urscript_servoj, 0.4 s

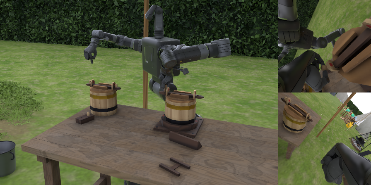R joints 95 79 -77 116 99 -67 -3, 418 -301 252, 1 0 -100, 77 64 0, 0, tips 22 44 80, 18 48 125, 6 44 75, -10 40 66, -22 39 60. L joints 65 121 -67 125 141 -92 -137, 159 389 210, 25 -25 -94, 70 71 0, 3, tips 17 -34 106, 19 -58 107, 6 -45 62, -10 -42 56, -22 -42 51. Torso joints 283. Base. Camera 799 1650 638, -35 -89 -31, -93 36 0
servoj([1.6661, 1.3856, -1.3384, 2.0214, 1.7282, -1.1682, -0.0472]) # right
rq_move(255) # right
set_thumb([0.022, 0.044, 0.080]) # right
set_index([0.018, 0.048, 0.125]) # right
set_middle([0.006, 0.044, 0.075]) # right
set_ring([-0.010, 0.040, 0.066]) # right
set_little([-0.022, 0.039, 0.060]) # right
servoj([1.1412, 2.1043, -1.1643, 2.1772, 2.4619, -1.6123, -2.3972]) # left
rq_move(248) # left
set_thumb([0.017, -0.034, 0.106]) # left
set_index([0.019, -0.058, 0.107]) # left
set_middle([0.006, -0.045, 0.062]) # left
set_ring([-0.010, -0.042, 0.056]) # left
set_little([-0.022, -0.042, 0.051]) # left
set_torso([0.283])
set_base([0.000, 0.000, 0.0000])

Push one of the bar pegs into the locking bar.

set_thumb([0.022, 0.045, 0.080]) # right
set_index([0.017, 0.048, 0.125]) # right
set_ring([-0.010, 0.040, 0.067]) # right
servoj([1.1322, 2.0943, -1.2185, 2.1821, 2.4255, -1.5682, -2.4255]) # left
rq_move(255) # left
set_thumb([0.018, -0.037, 0.105]) # left
set_index([0.019, -0.053, 0.107]) # left
set_middle([0.006, -0.045, 0.063]) # left
set_ring([-0.011, -0.043, 0.056]) # left
set_little([-0.021, -0.042, 0.051]) # left
set_base([0.000, 0.000, 0.0001])
